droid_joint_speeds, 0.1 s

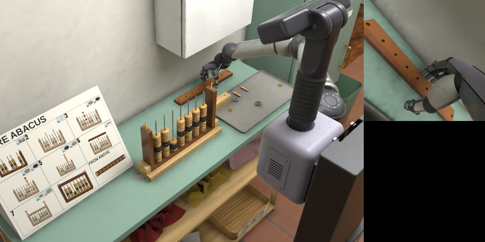R joints 106 48 44 71 -82 -31 25, 624 -306 47, -5 0 -100, 100 -1 -5, 56, tips 12 5 104, 18 74 105, 4 74 105, -11 74 102. Torso joints 720. Base. Camera -312 753 1086, 54 -52 -66, -69 -72 0

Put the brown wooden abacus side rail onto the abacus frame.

[-0.22, -0.14, 0.18, -0.35, 0.19, -0.05, -0.26, 0.30, 0.000, 0.000, 0.000, 0.000, 0.000, 0.000, 0.000, 0.000, 0.000, 0.000, 0.000, 0.000, -0.003, 0.000, 0.000, 0.00]
